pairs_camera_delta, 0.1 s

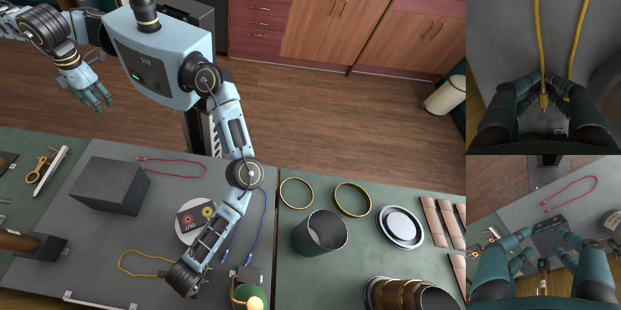R -410 -158 632, -4 53 85, 85 47 -25, 34, tips 19 -25 131, 19 25 131, -19 25 131, -19 -25 131. L -136 423 708, -5 54 84, 14 -83 54, 3, tips 19 8 133, 19 -11 133, -19 -15 131, -19 16 131. Base. Camera 846, 4 -53 -85

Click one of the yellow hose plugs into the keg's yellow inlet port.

R: position x=+0 y=+0 z=+0 rotation rx=+0.1 ry=+0.0 rz=+0.0 grip=+1 thumb thumb_x=+0 thumb_y=+0 thumb_z=+0 index index_x=+0 index_y=+1 index_z=+0 middle middle_x=+0 middle_y=+1 middle_z=+0 ring ring_x=+0 ring_y=-1 ring_z=+0 | L: position x=+0 y=+1 z=+1 rotation rx=+0.0 ry=+0.0 rz=+0.0 grip=-3 thumb thumb_x=+0 thumb_y=-28 thumb_z=-18 index index_x=+0 index_y=+38 index_z=-27 middle middle_x=+0 middle_y=+36 middle_z=-22 ring ring_x=+0 ring_y=-36 ring_z=-22 | base forward=+0 left=+0 turn_left=+0.0
